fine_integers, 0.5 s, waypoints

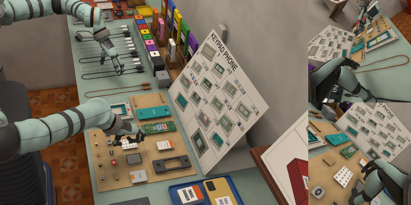R 542 -342 44, 0 4 -100, 100 -1 0, 31, tips 12 9 91, 13 69 92, 5 36 62. L 546 35 72, 0 0 -100, -57 82 0, 81, tips 13 10 103, 18 -89 104, 3 -90 105. Base. Camera 396 -1106 922, 21 71 -67, 97 -25 4
54230,-34174,4371,-22168,-21898,-456,3093,1233,929,9138,1292,6933,9159,542,3630,6189,54557,3533,7207,-9351,29980,-1,8060,1268,1031,10332,1783,-8903,10426,347,-8953,10525,0,0,0

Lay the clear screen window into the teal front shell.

54766,-37957,3118,-22399,-21603,-509,3109,1253,955,9157,1287,6950,9162,539,3630,6199,54558,3500,7204,-9354,29982,-7,8060,1268,1031,10332,1784,-8903,10426,347,-8953,10525,-5,-11,0
